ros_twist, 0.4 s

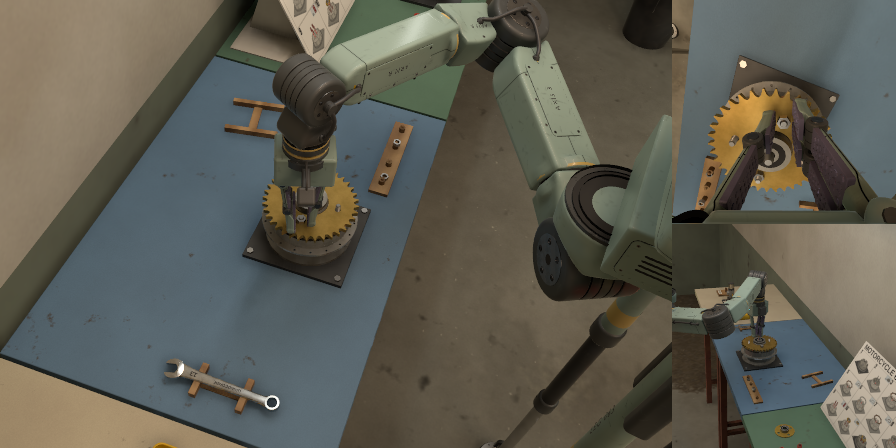R 618 54 109, 0 0 -100, 87 50 0, 17. Base. Camera 337 621 903, 23 -57 -79, -89 -46 8

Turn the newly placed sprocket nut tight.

twist: {linear: {x: -0.002, y: -0.001, z: -0.001}, angular: {x: 0.00, y: 0.00, z: 0.49}}
gripper: {position: 0.009}
cmd_vel: {linear: {x: 0.000, y: 0.000}, angular: {z: 0.000}}
